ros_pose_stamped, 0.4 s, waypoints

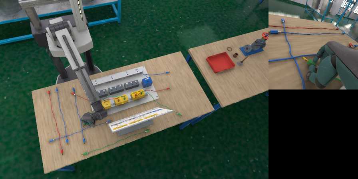R 705 -27 806, 21 -26 -94, -71 -70 3, 0, tips 18 35 104, 19 58 103, 7 33 79, -8 29 72, -16 30 63. Base. Camera 1155 91 2276, -38 23 -90, 35 93 9
pose: {position: {x: 0.7047, y: -0.0266, z: 0.8056}, orientation: {x: 0.910, y: -0.379, z: 0.148, w: 0.080}}
gripper: {position: 0.0000}
thumb: {thumb_x: 0.0185, thumb_y: 0.0350, thumb_z: 0.1040}
index: {index_x: 0.0190, index_y: 0.0580, index_z: 0.1032}
middle: {middle_x: 0.0067, middle_y: 0.0328, middle_z: 0.0795}
ring: {ring_x: -0.0080, ring_y: 0.0293, ring_z: 0.0721}
little: {little_x: -0.0164, little_y: 0.0304, little_z: 0.0628}
base: {forward: 0.0000, left: 0.0000, turn_left: 0.000}

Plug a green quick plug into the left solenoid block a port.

pose: {position: {x: 0.7011, y: -0.0244, z: 0.8313}, orientation: {x: 0.910, y: -0.379, z: 0.148, w: 0.081}}
gripper: {position: 0.0001}
thumb: {thumb_x: 0.0177, thumb_y: 0.0374, thumb_z: 0.1019}
index: {index_x: 0.0192, index_y: 0.0556, index_z: 0.1021}
middle: {middle_x: 0.0066, middle_y: 0.0318, middle_z: 0.0743}
ring: {ring_x: -0.0080, ring_y: 0.0280, ring_z: 0.0671}
little: {little_x: -0.0164, little_y: 0.0304, little_z: 0.0598}
